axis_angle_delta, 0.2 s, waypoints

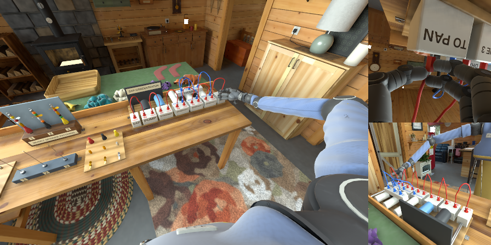R 1006 -596 106, 86 44 -25, -47 87 -10, 1, tips 0 -15 157, 15 15 161, -15 3 158. Base. Head -16 46. Camera 116 -15 761, 67 -19 -71, -28 -96 0

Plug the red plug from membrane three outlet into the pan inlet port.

position: -0.1 0.2 -1.6; rotation: 0.76 0.64 0.00 1.6; gripper: 0.0; thumb: 0.0 2.0 -1.3; index: 0.0 -1.9 -1.2; middle: 0.0 -1.5 -0.9
base: 0.0 0.0 0.0
